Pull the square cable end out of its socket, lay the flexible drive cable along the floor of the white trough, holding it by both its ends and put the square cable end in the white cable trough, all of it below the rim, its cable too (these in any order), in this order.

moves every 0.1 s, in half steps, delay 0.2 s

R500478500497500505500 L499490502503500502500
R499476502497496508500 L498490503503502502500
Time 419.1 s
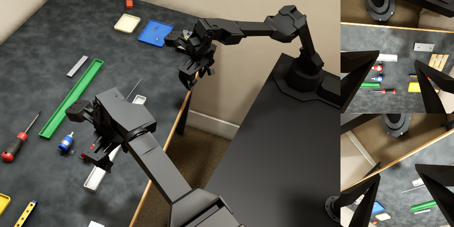C551 R535689432502600501450501413066 L483680355501600499450499414066

R497470508498492511500 L497490508503508502500
R493466515497482517500 L493492515505516503500
R487462520496472521497 L489494524507524504497
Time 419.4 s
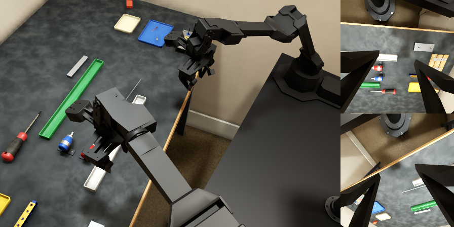C551 R535689432501600501451501413066 L483680355501600499449499414066

R476460527493464526500 L486496534508532505500
R468466532495460527500 L482498543508534505500
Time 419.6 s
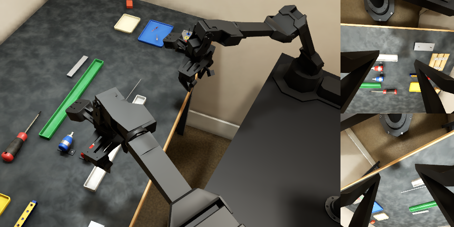C551 R534690433500600501456501410063 L483680356501600499445499416063

R459470538495460527500 L481498552508536505500
R453472541495458527494 L478500562508536505494
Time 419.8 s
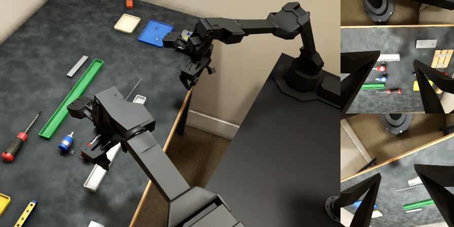C551 R532690434495600499467498406063 L482681358500600500438500421063

R447478547495458527500 L475502569508536505500
R442488551493458526497 L470504573508536505497
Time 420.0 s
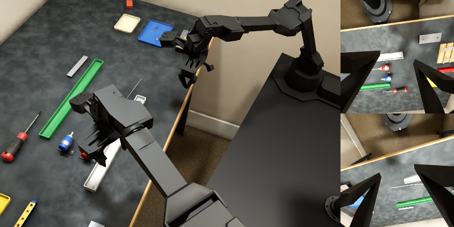C551 R529691437490599498479496402057 L480681361499600501431500428058

R437494555494460525500 L469506575510536506500
R436494556494460525497 L468506572511536505497
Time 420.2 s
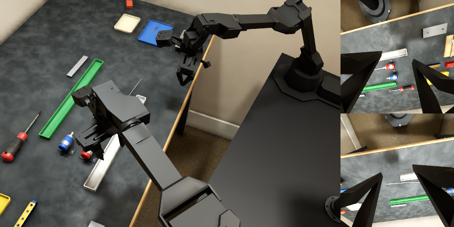C551 R525692440485599495492494401054 L478683366499600502424500436054

R437498555494460525500 L468508572511536505500
R440506550495458523496 L470512573510536504496
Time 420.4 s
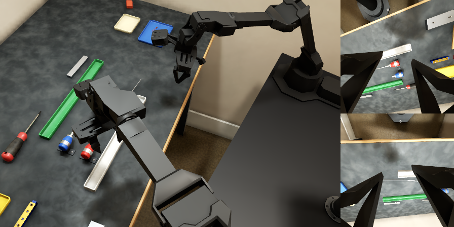C551 R520693445480598492504493400051 L476684371498600504417501444051

R441512548495458523500 L470516573508536505500
R440510547497458524497 L473516573508536505497
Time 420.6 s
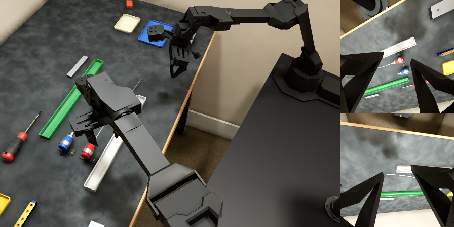C551 R515693449476596488517492402047 L473686376498600506412501453047

R438512549496458526500 L472518570510536506500
R439516551494460525497 L472518570510536506497
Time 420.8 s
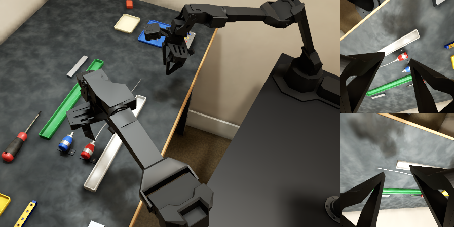C551 R510695453472595484530493405044 L471689381498600507408501462044

R437516550494460525500 L472522567510534506500
R438520549494460525496 L474528564508534505496
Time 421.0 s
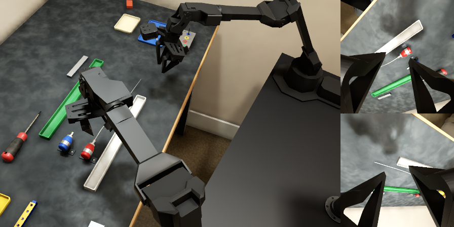C551 R506698457470593480543494410041 L469691386498600508404501472041

R443524542496460526500 L477534559510536504500
R449526536496458526500 L480536554510536504500
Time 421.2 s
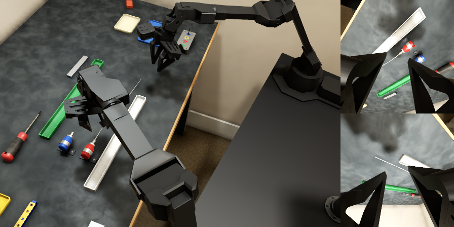C551 R502701461468591475553496416037 L466694391498600509402500481038

R455526526496458526500 L484536544510536504500
R462524519494458525496 L486538534510534504496
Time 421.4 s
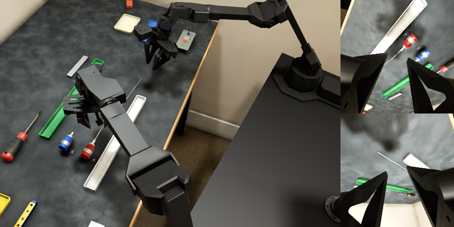C551 R497706465466589469566499425037 L464700396499599511400500494037

R468522513494460525500 L489536524508534505500
R473518509494460525500 L489534517508534505500
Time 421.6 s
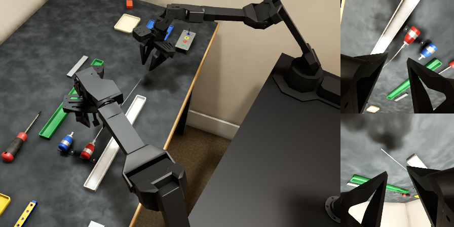C551 R495709467465587465573502432033 L464703398500599512400500502034

R479514508494460525500 L491534511507532504500
R484512506495464523497 L490532508506530502497
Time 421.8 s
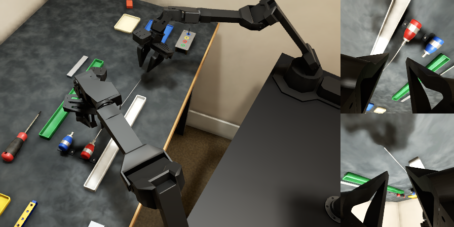C551 R493713468465585460581505441033 L463706400500599514401498512033

R488506504494468520500 L492524505506524502500
R492502502497474517500 L493518503506520502500
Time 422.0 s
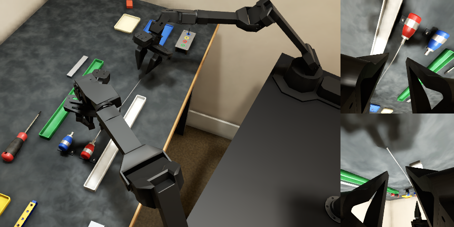C551 R492716469466582454588510454030 L462710401500599515403497524030

R493496500496480514500 L496510502504514500500
R491490499496486510500 L496504502503510502500
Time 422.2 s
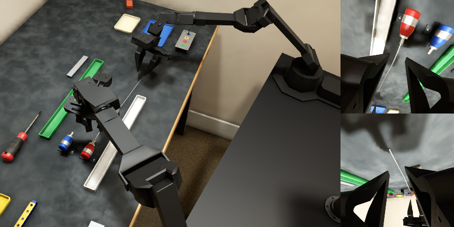C551 R492718469467581451590513459030 L462712401501599516404497529030

R491484499497492508500
L496496502
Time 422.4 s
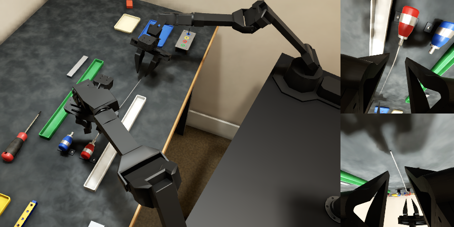C551 R492720469468580449592515465030 L462713401502599516406496533030

hold
hold
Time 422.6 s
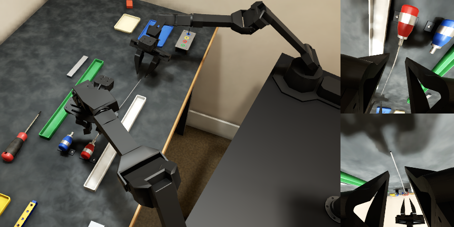C551 R492720469468579448593515466030 L462714401502599516406496534030

R493478500498500506496 L498494503503502502497
R488474500500502512500 L499498509
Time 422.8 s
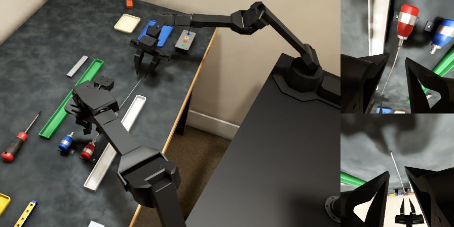C551 R492720469468579448593515467030 L462714401502599516406496534030

R484474499500504514496 L500506514504500500496
R483494497501506513500 L504520517503498499500
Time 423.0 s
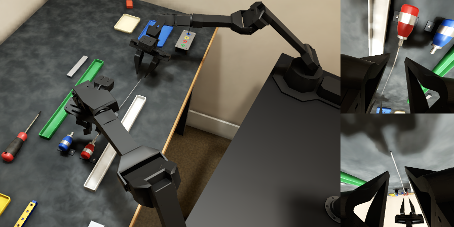C551 R491720469468579448593515467026 L462714401502599516406496534027

R485508493501506513496 L508530517503498499497
R488512490502504511500 L506530516503498499500
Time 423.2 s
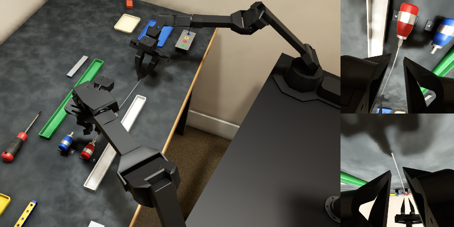C551 R491722469466579448592517466022 L462716401502599516406496534023

R491508492501502510495 L507528511501500498497
R492496495501502510500 L504518509
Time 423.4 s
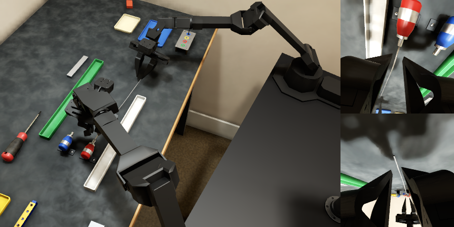C551 R490725469464579450592519464018 L462719403502599517406496534020

L503510507
R494482498
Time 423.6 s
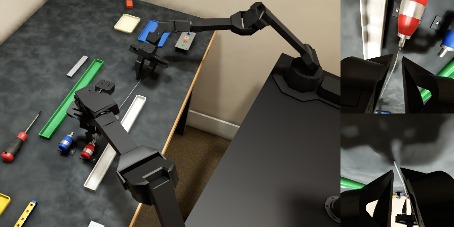C551 R489727468463578450591521464013 L462722403503599516406497534017

hold
hold
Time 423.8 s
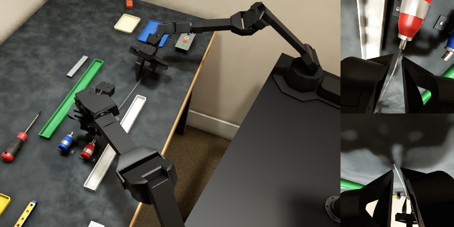C551 R489728469462578450591521463014 L463723403503599516406498534017

R495484497 L501492506502500501483
R495484497501500506486
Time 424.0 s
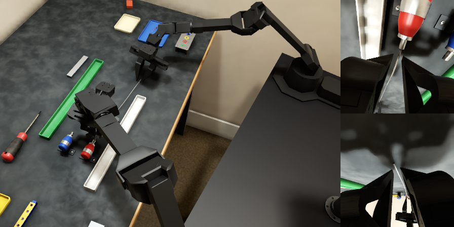C551 R489728469462578450591521463014 L462723403503599516406498534017

L501492506
R497484498
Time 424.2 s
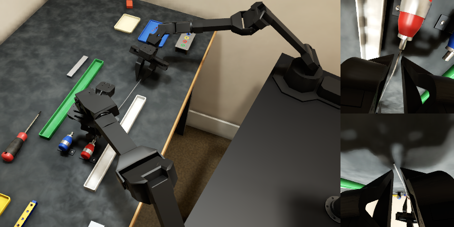C551 R489728469461578450590521463002 L462723403503599516406498533002

hold
hold
